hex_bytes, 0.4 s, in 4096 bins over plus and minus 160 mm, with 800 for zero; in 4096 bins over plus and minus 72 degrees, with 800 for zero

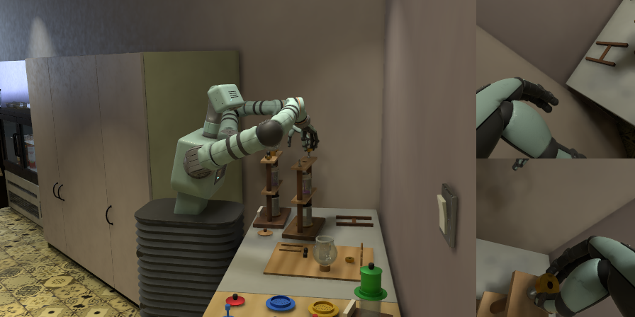R 281 371 2032, 0 100 0, 76 0 65, 23, tips 13 20 104, 18 56 106, 3 55 105. L 271 414 2343, 0 100 0, -91 0 42, 69, tips 13 1 104, 18 -80 105, 3 -79 105. Base. Camera 697, -1 20 98, 100 3 0

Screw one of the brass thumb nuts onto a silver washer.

8037FF8DF800800800E7880080080080080080080080080080080080080080080025F800800800800800800800800800800800800
